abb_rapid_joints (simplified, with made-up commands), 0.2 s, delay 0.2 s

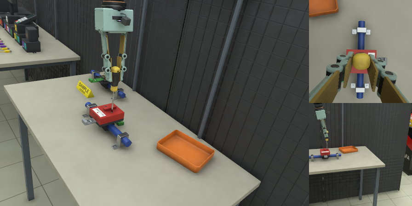R joints 28 51 60 -12 66 73, 890 -535 267, -2 -19 -98, -99 12 0, 32. Torso joints 157. Base. Camera 367 -1287 651, 63 62 -47, 75 -65 16
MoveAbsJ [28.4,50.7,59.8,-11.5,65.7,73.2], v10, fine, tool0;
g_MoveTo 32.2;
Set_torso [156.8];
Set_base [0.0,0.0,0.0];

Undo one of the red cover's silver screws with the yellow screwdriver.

MoveAbsJ [31.1,53.0,54.3,-2.7,71.7,67.0], v200, fine, tool0;
g_MoveTo 0.0;
